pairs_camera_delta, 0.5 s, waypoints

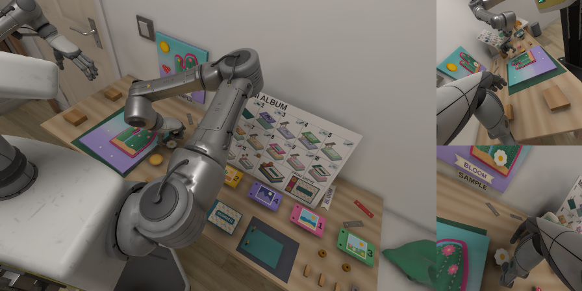R -186 -22 871, -10 64 76, 81 -39 43, 28, tips 15 20 123, 17 82 124, 7 47 80, -11 43 72. L -590 -297 897, -10 64 76, -95 -28 11, 104, tips 7 23 126, 25 -125 126, 6 -126 127, -11 -126 123. Base. Camera 1562, 10 -64 -76

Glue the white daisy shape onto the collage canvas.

R: position x=-5 y=+16 z=+19 grip=+1 thumb thumb_x=+0 thumb_y=-1 thumb_z=+1 index index_x=+0 index_y=-1 index_z=-1 middle middle_x=+0 middle_y=+0 middle_z=+0 ring ring_x=+0 ring_y=+0 ring_z=-1 | L: position x=+1 y=+0 z=+0 thumb thumb_x=+0 thumb_y=+1 thumb_z=+0 middle middle_x=+0 middle_y=+0 middle_z=+0 | base forward=+0 left=+0 turn_left=+0.0
